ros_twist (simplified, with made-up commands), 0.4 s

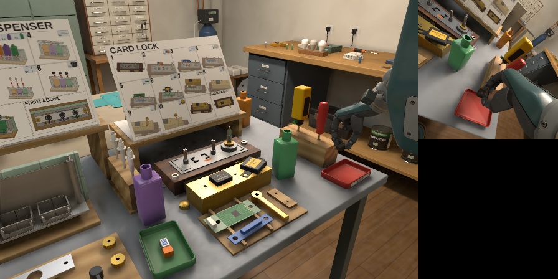R 367 -221 916, -1 2 -100, 100 4 -1, 15, tips 15 32 125, 24 62 126, 6 63 125, -10 43 56, -22 42 51. Camera -85 472 1288, 78 -44 -44, -50 -87 -1

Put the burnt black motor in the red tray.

twist: {linear: {x: -0.029, y: -0.040, z: -0.151}, angular: {x: 0.00, y: 0.00, z: -0.02}}
gripper: {position: 0.000}
thumb: {thumb_x: 0.000, thumb_y: 0.000, thumb_z: 0.000}
index: {index_x: 0.000, index_y: 0.000, index_z: 0.000}
middle: {middle_x: 0.000, middle_y: 0.000, middle_z: 0.000}
ring: {ring_x: 0.000, ring_y: 0.000, ring_z: 0.000}
little: {little_x: 0.000, little_y: 0.000, little_z: 0.000}
